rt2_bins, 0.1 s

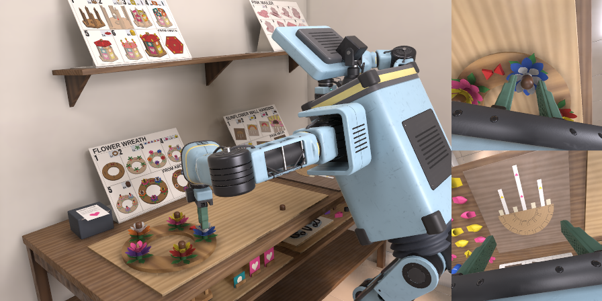R 424 -370 285, 0 0 -100, 0 100 0, 110. L 382 442 79, 0 0 -100, -87 50 0, 34. Base. Camera -467 1177 600, 68 -69 -26, -72 -69 -6

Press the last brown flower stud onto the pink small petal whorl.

0 128 128 128 128 128 128 0 128 128 128 128 128 128 174 128 128 128
